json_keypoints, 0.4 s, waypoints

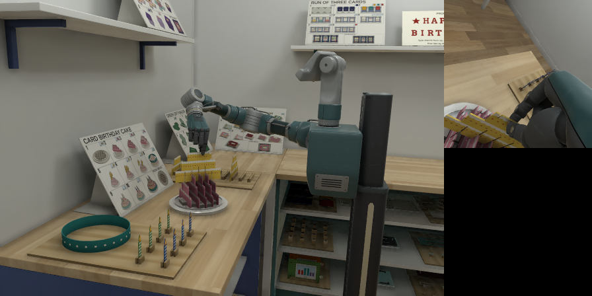R 491 19 206, -3 12 -99, -52 85 12, 0, tips 15 42 124, 16 55 126, 7 43 69, -10 41 61, -21 40 55. Base. Camera 84 1333 504, 24 -95 -20, -97 -25 2
{"arm": {"points": [494.5, 4.5, 324.9, 495.9, 11.0, 204.6, 485.6, 27.9, 207.1], "thumb": [15.4, 41.7, 124.2], "index": [16.4, 55.0, 125.7], "middle": [6.7, 43.5, 68.6], "ring": [-9.6, 40.6, 61.1], "little": [-21.2, 39.8, 55.2]}, "base": [0.0, 0.0, 0.000]}

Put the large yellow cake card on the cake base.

{"arm": {"points": [494.1, 4.8, 314.3, 495.6, 11.2, 194.0, 485.3, 28.1, 196.5], "thumb": [15.2, 47.0, 122.9], "index": [16.4, 50.2, 123.8], "middle": [6.6, 43.4, 69.0], "ring": [-9.8, 41.1, 61.9], "little": [-20.5, 40.0, 55.9]}, "base": [-0.1, 0.0, 0.000]}
